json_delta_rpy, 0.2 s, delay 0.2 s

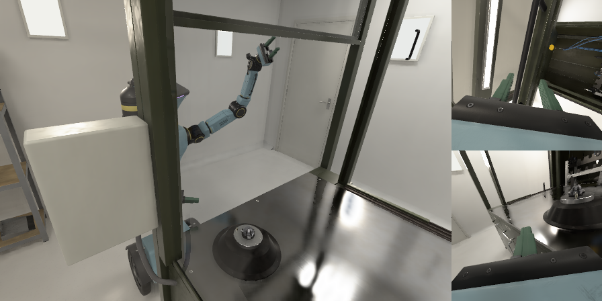R 369 32 97, 58 81 -6, 81 -58 1, 0. L 357 517 871, 81 -17 56, 57 0 -82, 52. Camera 1213 -469 841, -71 57 -42, 61 79 4

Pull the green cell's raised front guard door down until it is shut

{"left": {"position": {"x": -0.4, "y": 0.0, "z": 0.2}}}
